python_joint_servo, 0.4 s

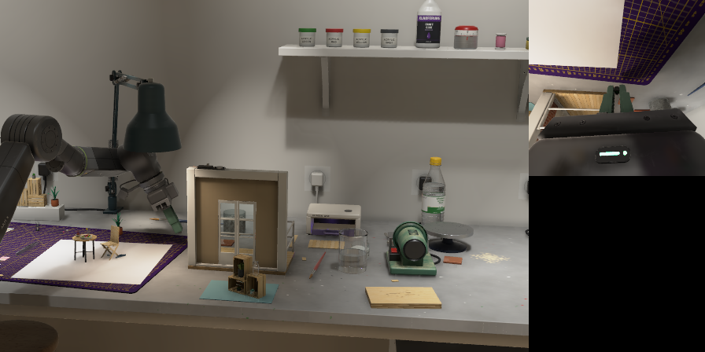R joints 7 57 44 -26 70 73, 760 -240 52, 12 -43 -90, 96 28 0, 9. Torso joints 237. Base. Camera -1122 -943 624, 95 23 -21, 24 -97 1
arm.servo_j([0.127, 0.997, 0.763, -0.451, 1.221, 1.280])
arm.gripper.move(0.009)
torso.move(0.237)
base.move(0.000, 0.000, 0.000)

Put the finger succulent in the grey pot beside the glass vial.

arm.servo_j([0.105, 0.726, 1.178, -0.521, 1.032, 1.289])
arm.gripper.move(0.007)
